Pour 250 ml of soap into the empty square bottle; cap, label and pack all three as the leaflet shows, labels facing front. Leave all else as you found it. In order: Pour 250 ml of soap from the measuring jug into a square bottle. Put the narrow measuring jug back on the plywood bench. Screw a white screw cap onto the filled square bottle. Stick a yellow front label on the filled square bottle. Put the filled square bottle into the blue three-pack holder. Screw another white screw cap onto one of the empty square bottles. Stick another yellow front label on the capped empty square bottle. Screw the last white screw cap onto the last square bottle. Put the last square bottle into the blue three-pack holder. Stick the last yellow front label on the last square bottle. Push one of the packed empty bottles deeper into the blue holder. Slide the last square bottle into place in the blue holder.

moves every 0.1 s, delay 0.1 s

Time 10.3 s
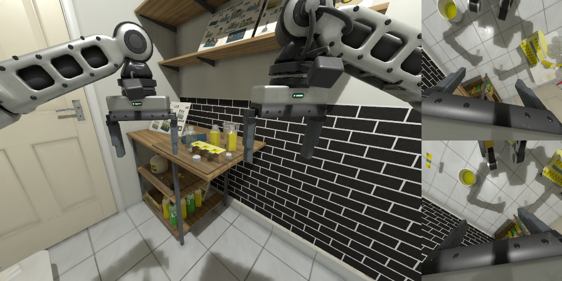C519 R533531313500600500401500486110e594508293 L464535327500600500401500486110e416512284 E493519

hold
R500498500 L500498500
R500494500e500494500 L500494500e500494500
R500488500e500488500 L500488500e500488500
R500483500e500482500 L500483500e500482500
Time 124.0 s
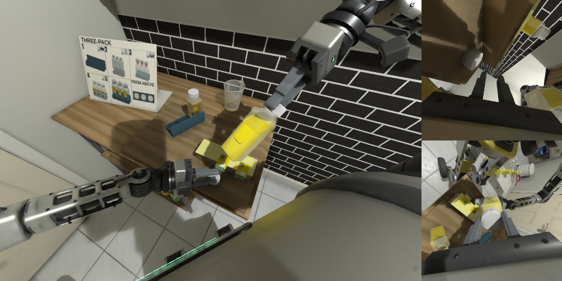C552 R533548310447577464442436450041e618526289 L506606299595524520517407533024e398567249 E476552

L507499513
L508499515
L507500512499500499496
L504500507
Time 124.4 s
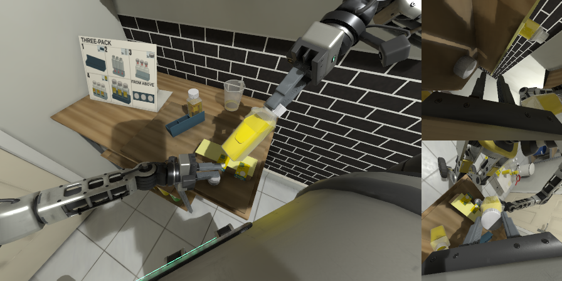C552 R533548310447577464442436450041e618526289 L509606304595524520517407533024e401567252 E476552

L501500503500500500500
hold
hold
L500500500500500500479
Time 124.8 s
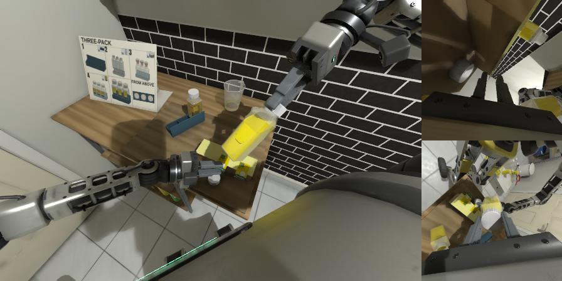C552 R533548310447577464442436450041e618526289 L509606305595524520516407534020e403567254 E476552

hold
hold
hold
hold
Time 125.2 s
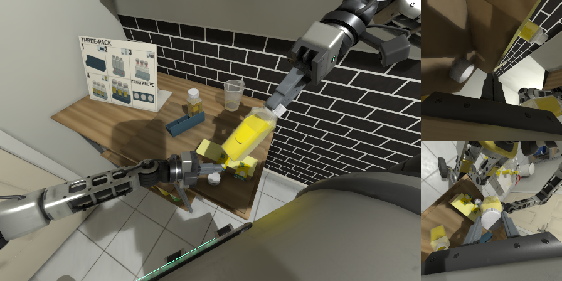C552 R533548310447577464442436450041e618526289 L509606305595524520516407534000e403567254 E476552

hold
hold
hold
hold
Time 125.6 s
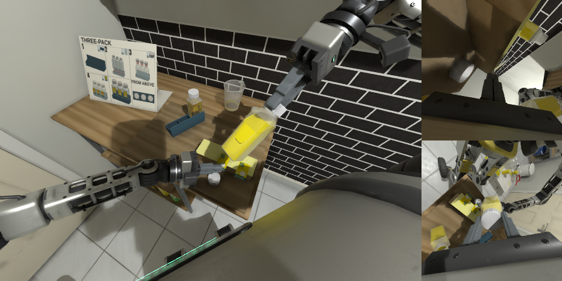C552 R533548310447577464442436450041e618526289 L509606305595524520516407534000e403567254 E476552

L501494501
L502487503
L502482504
L502479504
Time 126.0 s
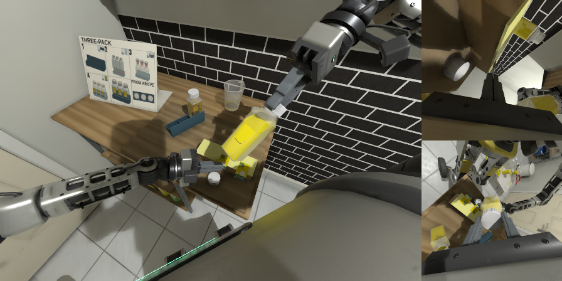C552 R533548310447577464442436450041e618526289 L510601306595524520516407534000e402564256 E476552

L498475502502503498500
L492471499505507496500
L483467493509513493500
L476466488511518490500
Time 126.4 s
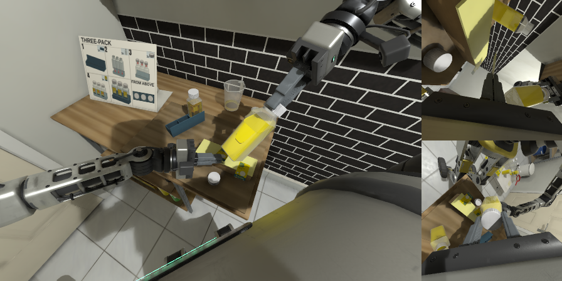C552 R533548310447577464442436450041e618526289 L506589305598518511514404526000e399560255 E476552

L472466486512520489500
R498501500 L471465485513521489500e494494497
R490510502 L471465485513521489500e496492501
R481519504 L473468486512519489500e499494504
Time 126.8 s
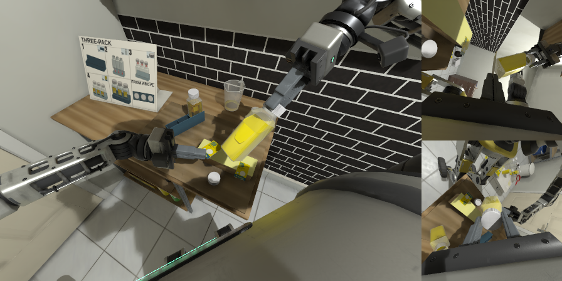C552 R532549310447577464442436450041e618526289 L496576300599504487505400507000e396559253 E476552

R477524505 L482480491507513492500
R476523505
R477523505
R477524505
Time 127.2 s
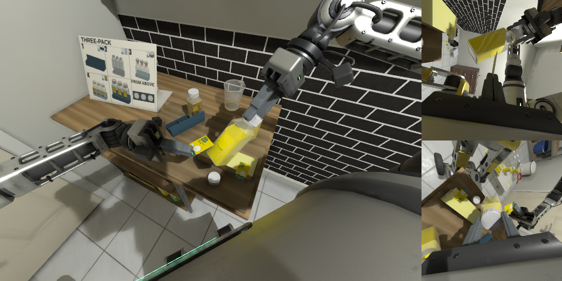C552 R521560312447577464442436450041e613527298 L490569297596498473497400498000e396557254 E476552

R476524505
R478521504
R486513503
hold
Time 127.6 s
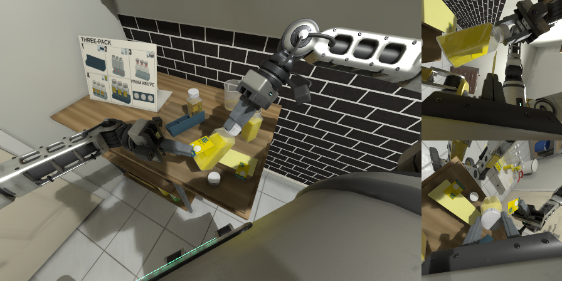C552 R513569314447577464442436450041e609529304 L490569297596497473497400498000e396557254 E476552

hold
hold
hold
hold
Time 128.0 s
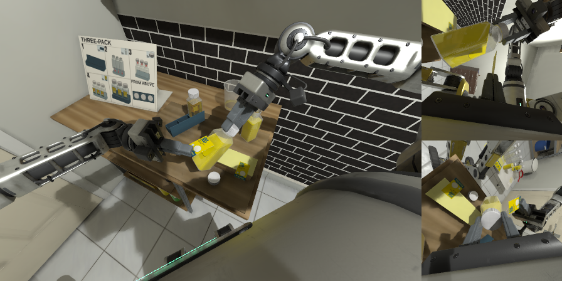C552 R512569314447577464442436450041e608530305 L490569297596497473497400498000e396557254 E476552

L506506506502502502500
L511513512504504503500
L511516511503503502500
L507516507
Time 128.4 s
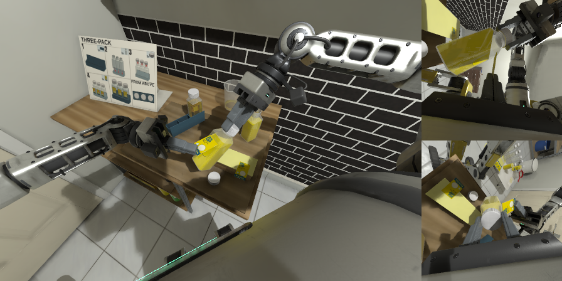C552 R512569314447577464442436450041e608530305 L493573300595501469499400495000e399557258 E476552

L505516504
L505515504
L504510502
hold
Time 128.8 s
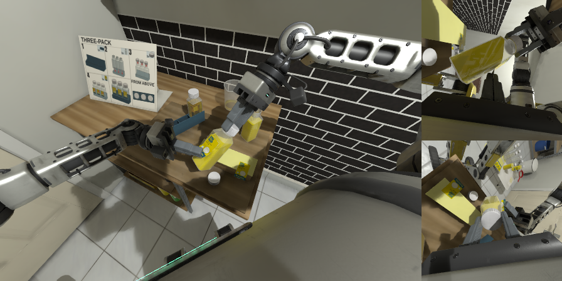C552 R512569314447577464442436450041e608530305 L495579302595501469499400495000e404561260 E476552

hold
hold
R500499500
hold
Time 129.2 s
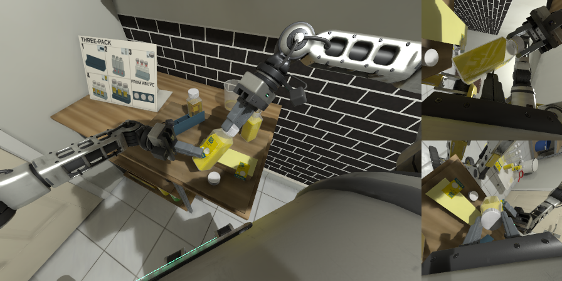C552 R512569314447577464442436450041e608530305 L495579302595501469499400495000e404561260 E476552

hold
hold
hold
hold
